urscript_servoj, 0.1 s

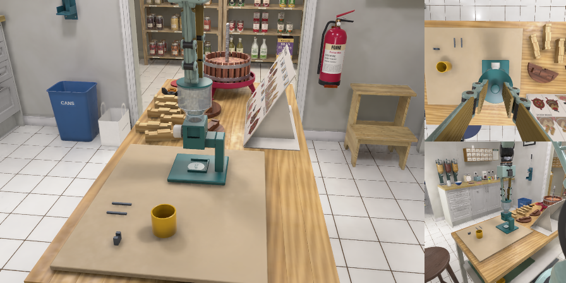R joints 32 41 96 0 44 -23, 723 -427 300, 0 0 -100, -15 -99 0, 37. Torso joints 257. Camera 597 487 569, 8 -89 -45, -100 -9 1
servoj([0.5519, 0.7125, 1.6678, -0.0007, 0.7658, -0.4029])
rq_move(201)
set_torso([0.257])

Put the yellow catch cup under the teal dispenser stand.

servoj([0.5520, 0.7098, 1.6669, -0.0006, 0.7693, -0.4030])
